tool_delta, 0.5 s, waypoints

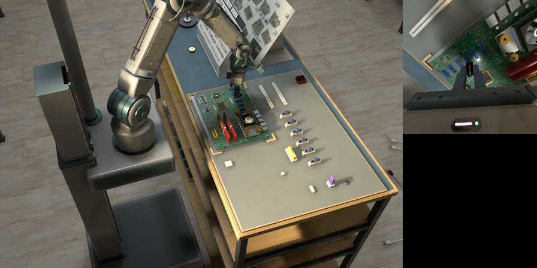R 138 1178 1256, 0 100 0, -23 0 -97, 14. Base. Camera 1257, 0 75 66, 100 1 0

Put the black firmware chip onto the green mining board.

R402513500500500587494 B500500500
